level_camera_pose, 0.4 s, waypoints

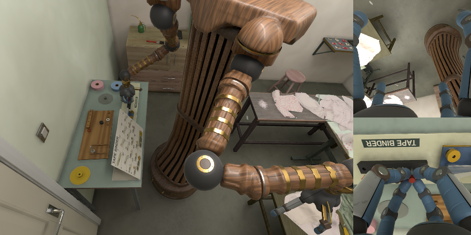R -293 1258 1108, -2 100 1, -69 -1 -72, 12, tips 0 -16 178, 16 0 179, 0 15 178, -15 0 178. L 535 737 191, 0 100 0, -91 0 -42, 195, tips 0 110 179, 110 0 179, 0 -110 179, -110 0 179. Base. Camera 1339, 8 79 60, 100 -10 0
R427815527498600501431499428012t500500500i500500500m500500500r500500500 L634684298500600500409500458195t500500500i500500500m500500500r500500500 B500500500

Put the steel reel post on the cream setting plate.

R427808527498600501431499428018t500498501i503500500m500504500r497500500
